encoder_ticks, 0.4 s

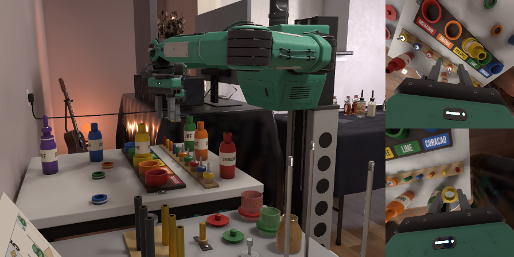R joints 87 50 -94 132 -95 87 -98, 417 -179 128, 0 0 -100, 0 -100 0, 39. L joints 92 32 -90 108 92 -91 104, 533 90 187, 0 0 -100, 46 -89 0, 44. Torso joints 616. Base. Camera 825 1175 368, -33 -92 -20, -94 34 -1
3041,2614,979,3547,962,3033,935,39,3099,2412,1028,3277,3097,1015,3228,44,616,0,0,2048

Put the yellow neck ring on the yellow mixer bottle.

3075,2470,1018,3403,1023,3065,933,29,3094,2534,1013,3439,3089,1028,3459,44,618,0,0,2048
